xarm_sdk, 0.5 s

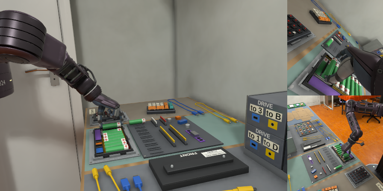R 483 -82 37, 0 0 -100, 99 11 0, 41, tips 13 4 105, 13 76 105, 5 38 53, -8 36 47, -18 34 43. Base. Camera 512 -794 290, 12 97 -22, 99 -14 -5
arm.set_servo_cartesian([482.9, -81.6, 36.7, 179.9, 0.0, 96.3])
arm.set_gripper_position(432)
arm.move_thumb(12.8, 3.5, 104.8)
arm.move_index(12.8, 76.2, 105.5)
arm.move_middle(5.4, 38.0, 53.1)
arm.move_ring(-8.1, 35.8, 47.3)
arm.move_little(-17.9, 34.5, 42.8)
base.move(0.0, 0.0, 0.0)

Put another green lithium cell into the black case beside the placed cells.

arm.set_servo_cartesian([481.0, -82.8, 27.6, 176.4, 0.0, 96.4])
arm.set_gripper_position(268)
arm.move_thumb(13.7, 16.5, 104.5)
arm.move_index(13.5, 63.7, 105.5)
arm.move_middle(5.4, 38.0, 53.0)
arm.move_ring(-8.2, 35.9, 47.1)
arm.move_little(-17.6, 34.5, 42.8)
base.move(-0.1, -0.2, 0.0)
